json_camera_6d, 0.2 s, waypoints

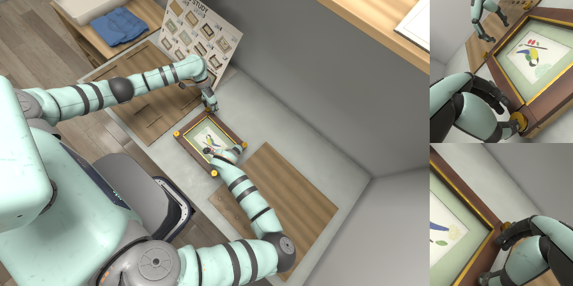R 72 53 850, -9 35 93, 71 -63 31, 44, tips 13 12 105, 20 68 105, 5 68 105. L -28 -161 914, -9 34 94, -72 -67 17, 21, tips 15 -23 104, 20 -57 105, 5 -56 105. Base. Camera 871, 8 -35 -93
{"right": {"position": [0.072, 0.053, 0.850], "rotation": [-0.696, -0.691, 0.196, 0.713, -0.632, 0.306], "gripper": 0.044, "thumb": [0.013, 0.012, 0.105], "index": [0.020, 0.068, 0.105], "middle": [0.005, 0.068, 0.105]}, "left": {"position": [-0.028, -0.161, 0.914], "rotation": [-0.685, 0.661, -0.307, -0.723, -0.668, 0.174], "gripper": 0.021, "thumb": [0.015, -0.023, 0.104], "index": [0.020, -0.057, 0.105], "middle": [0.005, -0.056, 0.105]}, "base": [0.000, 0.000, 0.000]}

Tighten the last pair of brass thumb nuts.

{"right": {"position": [0.065, 0.058, 0.841], "rotation": [-0.830, -0.543, 0.128, 0.551, -0.762, 0.340], "gripper": 0.046, "thumb": [0.012, 0.010, 0.105], "index": [0.020, 0.069, 0.105], "middle": [0.005, 0.067, 0.105]}, "left": {"position": [-0.045, -0.147, 0.904], "rotation": [-0.477, 0.808, -0.347, -0.875, -0.476, 0.093], "gripper": 0.028, "thumb": [0.014, -0.019, 0.104], "index": [0.020, -0.060, 0.105], "middle": [0.005, -0.059, 0.105]}, "base": [0.001, 0.000, 0.000]}
